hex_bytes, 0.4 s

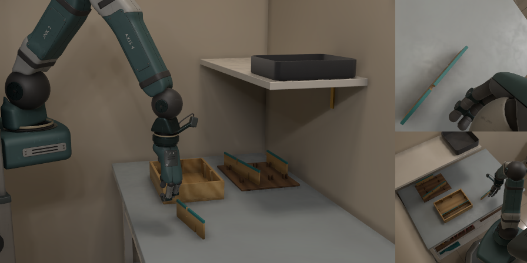R -86 448 1284, -27 77 57, 26 63 -73, 17, tips 15 31 124, 24 63 125, 6 62 125. Base. Camera 1350, 0 22 97, 100 0 0

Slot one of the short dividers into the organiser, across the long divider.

8588427DD9718DCDD1D3D800800800800800800800800800800800800
